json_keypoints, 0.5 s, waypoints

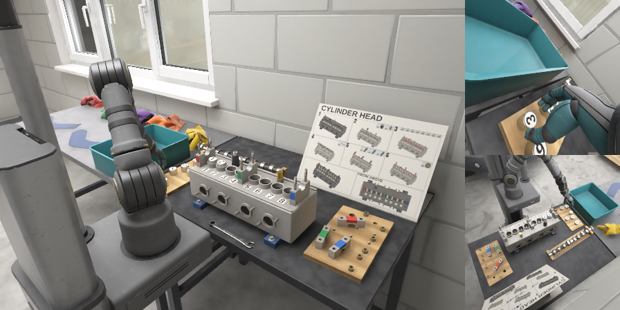R 339 358 844, 0 0 -100, 94 35 0, 45, tips 13 11 105, 20 69 106, 5 67 105. Base. Camera -276 -609 1433, 66 61 -44, 66 -75 -5
{"arm": {"points": [339.4, 358.9, 963.7, 308.7, 347.1, 843.9, 369.3, 369.4, 843.5], "thumb": [12.7, 10.7, 104.7], "index": [20.2, 68.7, 105.7], "middle": [5.3, 66.9, 105.3]}, "base": [0.0, 0.0, 0.000]}

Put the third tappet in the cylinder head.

{"arm": {"points": [339.6, 358.8, 941.3, 316.5, 349.9, 821.5, 361.8, 366.6, 821.2], "thumb": [12.8, 18.3, 104.7], "index": [20.2, 58.7, 105.8], "middle": [5.2, 57.5, 105.2]}}
